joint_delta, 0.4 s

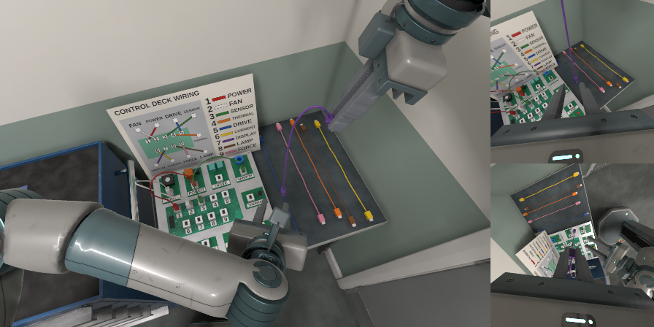R joints 147 40 -127 64 -42 104 124, 595 -372 475, 6 25 -97, -97 23 0, 15. L joints 120 -14 -93 99 -109 82 103, 526 -272 258, 69 -20 -69, -27 -96 1, 37. Torso joints 590. Base. Camera 335 -225 805, 49 2 -87, -4 -100 -5

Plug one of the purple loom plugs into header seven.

R526523479522501504491486 L457451451443469498536500 B500500500
